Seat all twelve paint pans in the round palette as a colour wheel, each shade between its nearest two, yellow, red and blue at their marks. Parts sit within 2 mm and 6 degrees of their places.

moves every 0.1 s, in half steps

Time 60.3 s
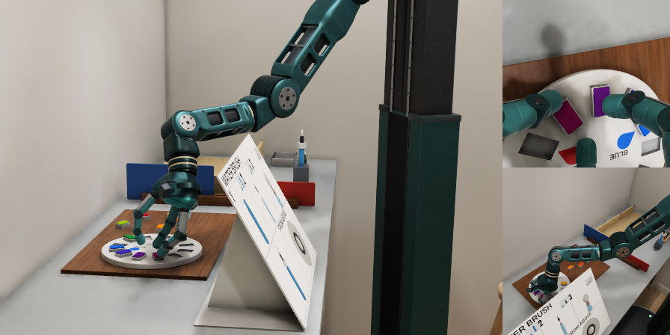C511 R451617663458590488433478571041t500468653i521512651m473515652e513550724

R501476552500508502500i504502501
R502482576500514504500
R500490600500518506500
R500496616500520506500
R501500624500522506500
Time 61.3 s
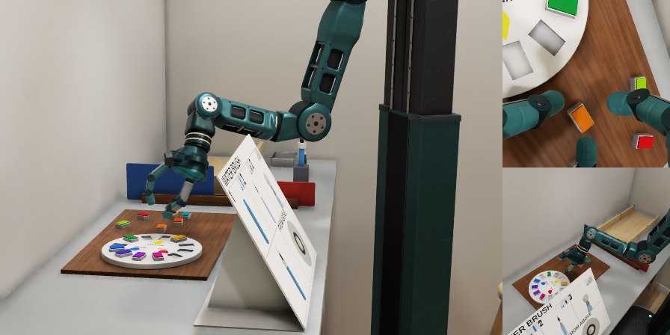C511 R450613716448586501460475588042t500470653i525514652m474515653e536569753

R501502622502522506500
R501504620504522506500
R500514606504520506500
R499526586502516504500
R499528558502510502500
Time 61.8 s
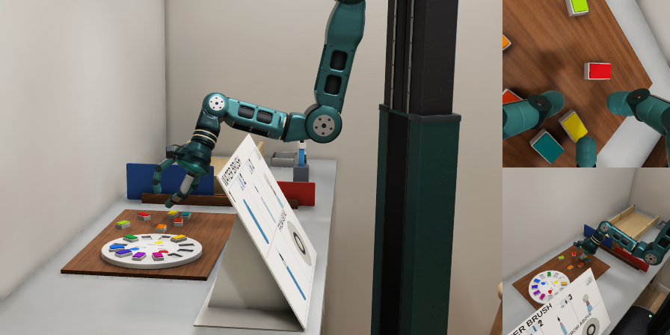C511 R450615749445583512479472594042t500470653i525514652m474515653e543570760

R500520534502506502500
R499510514
hold
hold
R500500500
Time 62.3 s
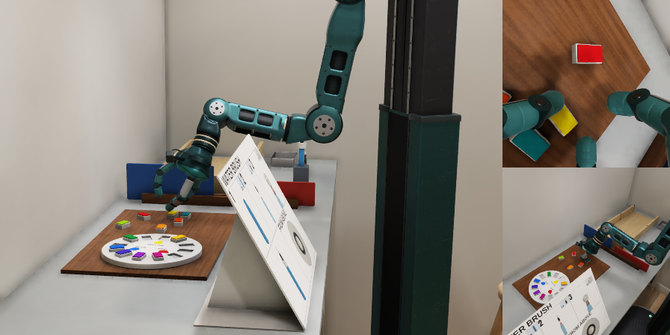C511 R450618754445582514482472594042t500470653i525514652m474515653e544571760

R500502500
R500510500
R500518500
R500522500
R500518500t500504500i498499500m503499500
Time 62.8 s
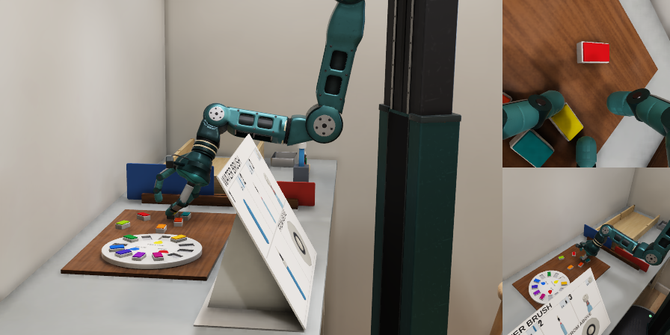C511 R449622754445582514482472594042t500470653i525514652m474515653e544571760

R500512500t500506500i496498500m504497500
R500508500t500503500i499499500m502499500
Rt500504498i495497498m505497498
Rt500507497i492495497m509495496
R500502500t500508497i491495496m510494496
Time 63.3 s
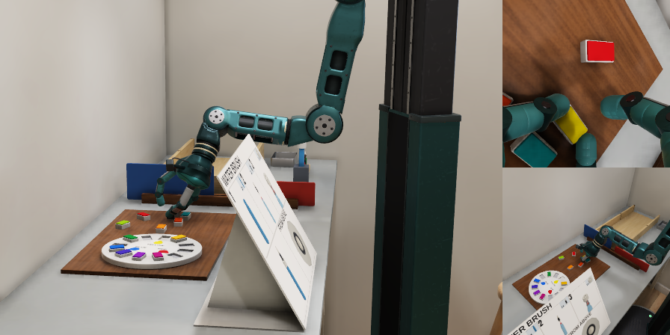C511 R449623754445582514482472594032t500475652i520511651m478513652e544571760

hold
Ri496498499
R500500500
R500490500
R500480498t500507497m509494496
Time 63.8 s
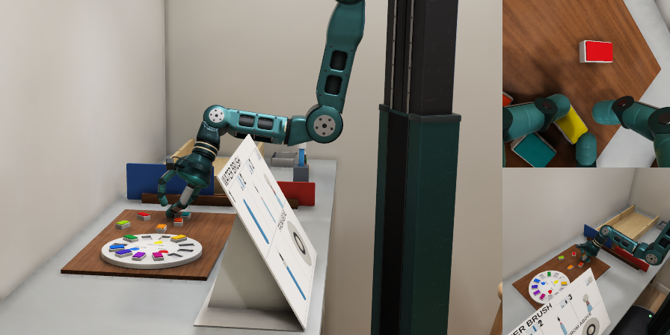C511 R449622754445582514482472594026t500476652i513507649m479512652e544571760

R501472490
R501470476t500507498m509495497
R500468456
R500470436
R499480416t500506498i501501500m507495497
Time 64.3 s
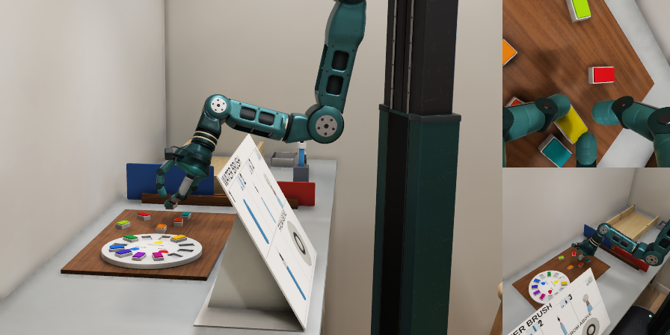C511 R450615745445582514482471594026t500476652i513507649m479512652e544570759

R498488400500498500500t500504498i503502501m506496497
R500494394t500503499i504502502m504497498
R502498396i504502502
R502500396t500505498i501501500m505497498
R500502398m506496498
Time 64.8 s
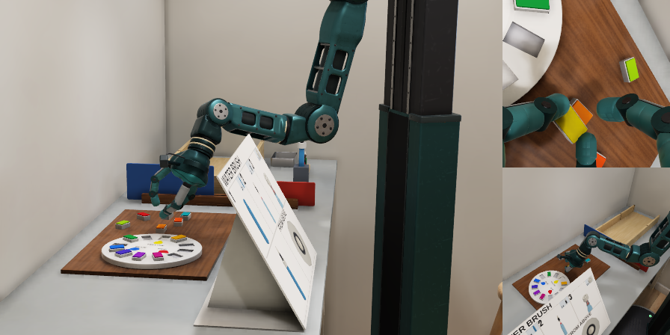C511 R450613714445582515482471594029t500475652i516509650m479512652e539569752

R499510410t500507498i498499499m507496498
R500518424498498500500t500507498i497498499m508495497
R501518450t500508498i496498499m509494496
R502514472t500507497i498499499m509494496
R501508488t500505498i501501501m507495497
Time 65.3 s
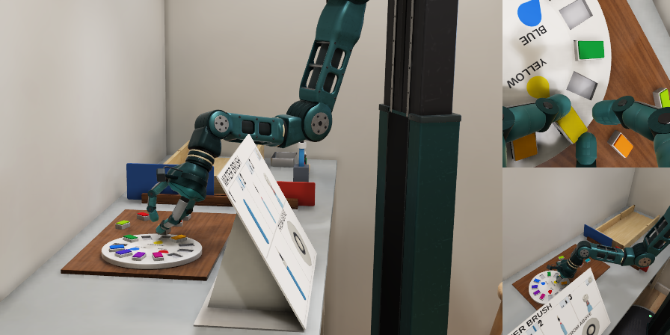C511 R451617699445582514481471594026t500476652i513507649m479512652e534567744

Rt500503499i503502502m505496498
Rt500502499i505503502m504497498
Rm503498499
Rt500502499i504502501m502498499
R500504500t500503499i501501501m503498499
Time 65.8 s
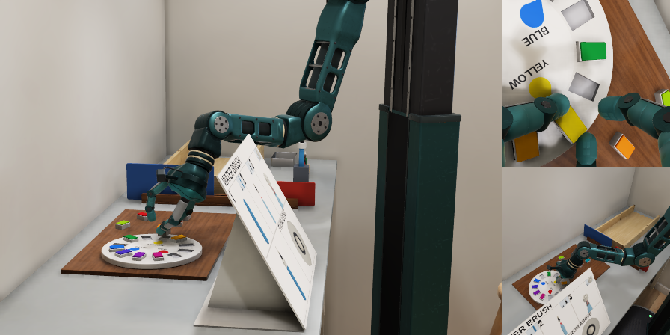C511 R450617699445582514481472594031t500475652i518510651m478513652e534567744

R500508502t500505498i498499499m506496497
R498510502t500507498i496497498m507495497
R500510500m507495497
R500510500m507495497
R500510500t500504499m505496498
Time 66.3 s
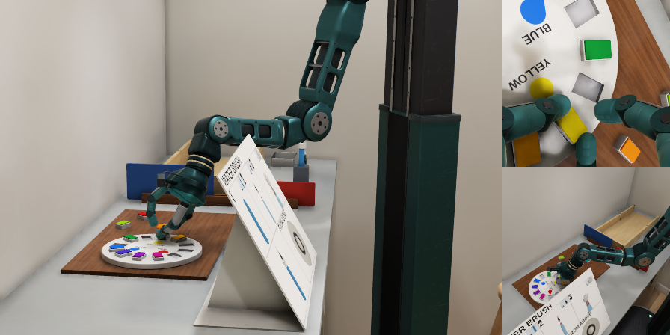C511 R450620699445582514481472594027t500476652i515508649m479512652e534567744

R500506500t500501499i501500500m502499499
Rt500499500i502501501m499500500
Rt500499500i503502501m499501500
Rt500498500m498501500
Rt500497500i503502500m498501500
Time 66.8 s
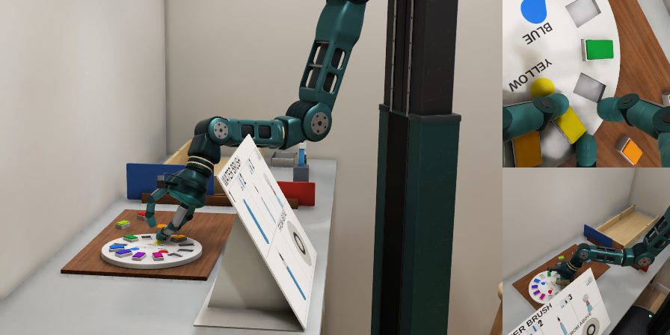C511 R450621699445582514481472594031t500474652i517510650m477513652e534567744

Rt500496500i503502500m498501500
hold
hold
Rt500498500
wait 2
R500490500
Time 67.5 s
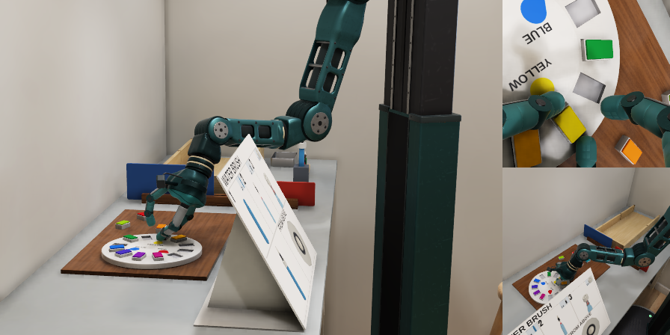C511 R450620699445582514481472594038t500470652i520511650m475514652e534567744

R500480502
R500472506500506500500t500501500i503502501
R501472512500512498500t500502500i502501502m502499500
R505480524496524494500t500504500i500500502m504498500
R504492538495536490500t500504500
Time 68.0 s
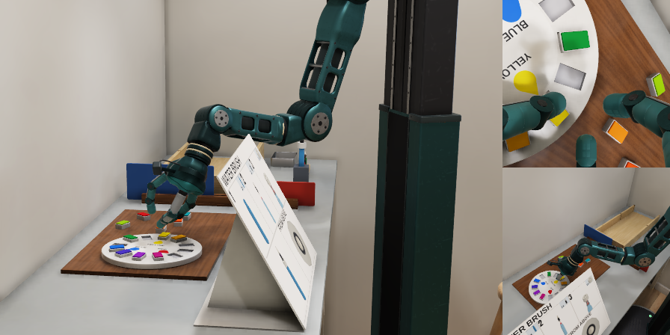C511 R451614703450584519493474596036t500473652i521512652m477513652e534567745

R505500550493546488500t500504500i498499500m504498500
R507500556489554485500t500504500i498499500
R509500561489558485500t500502500i497498499m504498499
R507500562489558487500i499500500m501499500
R507502560487558489500t500501499i498499499m503498499
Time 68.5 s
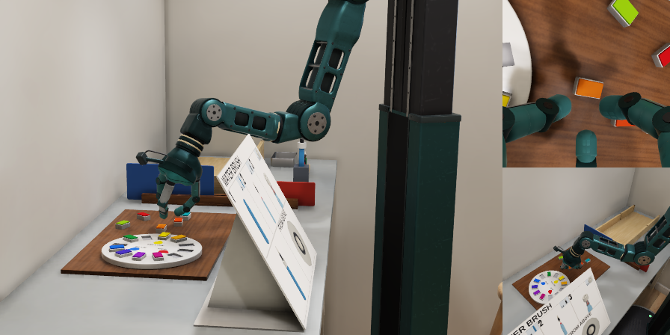C511 R453615720474592530539482590028t500477652i519511652m481511652e533567747

R509502561486558491500t500505499i494497498m506497498
R509500563486558491500t500501500i500500501m501500500
R507502560484556493500t500503500i497498499m503498499
R507510554486552495500t500498501i504502502m496502502
R507518546488544495500m497502501
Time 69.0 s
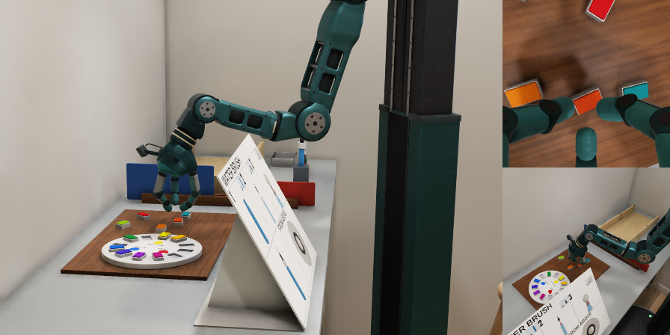C511 R456617735496597524579488561023t500479652i517510652m483510652e534568752

R504520534492530498500
R501514520496518500500
R502508508498508500500
hold
R500500500
hold
